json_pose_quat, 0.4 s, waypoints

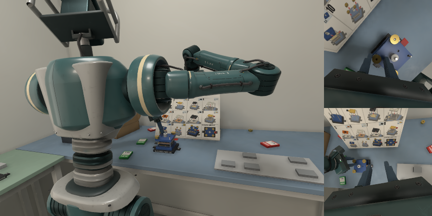R 421 -258 306, 46 11 -88, 21 -98 -1, 36. L 449 -63 96, 11 -23 -97, -87 -50 2, 34. Base. Camera -408 -415 419, 91 36 -20, 35 -93 -8
{"right": {"position": [0.421, -0.258, 0.306], "rotation": [0.031, -0.965, -0.100, -0.240], "gripper": 0.036}, "left": {"position": [0.449, -0.063, 0.096], "rotation": [0.074, 0.860, -0.494, 0.105], "gripper": 0.034}, "base": [0.000, 0.000, 0.000]}

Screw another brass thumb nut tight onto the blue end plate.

{"left": {"position": [0.448, -0.065, 0.093], "rotation": [0.015, 0.866, -0.500, 0.001]}}
